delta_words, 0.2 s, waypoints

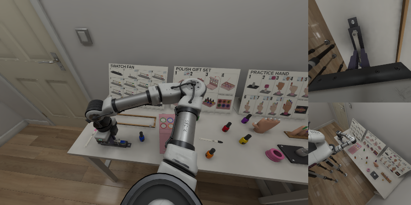R -217 505 268, -1 100 0, 11 0 99, 9. Base. Camera 545, 0 67 74, 100 0 0

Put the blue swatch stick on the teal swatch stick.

R down 3 tipaway 0 close 9 B500500500
